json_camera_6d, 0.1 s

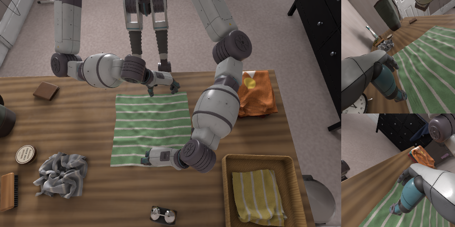R -42 -110 926, -4 45 89, 96 -24 16, 84, tips 21 6 154, 29 110 155, 5 110 155. L -36 194 790, -3 40 92, 100 4 1, 84, tips 21 -6 154, 30 -110 155, 6 -110 154. Base. Camera 1641, -6 -41 -91
{"right": {"position": [-0.042, -0.110, 0.926], "rotation": [-0.287, -0.862, 0.417, 0.957, -0.241, 0.158], "gripper": 0.084, "thumb": [0.021, 0.006, 0.154], "index": [0.029, 0.110, 0.155], "middle": [0.005, 0.110, 0.155]}, "left": {"position": [-0.036, 0.194, 0.790], "rotation": [0.036, -0.917, 0.396, 0.999, 0.043, 0.010], "gripper": 0.084, "thumb": [0.021, -0.006, 0.154], "index": [0.030, -0.110, 0.155], "middle": [0.006, -0.110, 0.154]}, "base": [0.000, 0.000, 0.000]}

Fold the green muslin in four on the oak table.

{"right": {"position": [-0.066, -0.108, 0.930], "rotation": [-0.173, -0.891, 0.420, 0.985, -0.155, 0.075], "gripper": 0.084, "thumb": [0.021, 0.007, 0.154], "index": [0.030, 0.109, 0.155], "middle": [0.005, 0.109, 0.155]}, "left": {"position": [-0.058, 0.194, 0.794], "rotation": [0.018, -0.919, 0.393, 1.000, 0.016, -0.009], "gripper": 0.084, "thumb": [0.021, -0.005, 0.153], "index": [0.030, -0.110, 0.155], "middle": [0.006, -0.110, 0.154]}, "base": [0.000, 0.000, 0.000]}
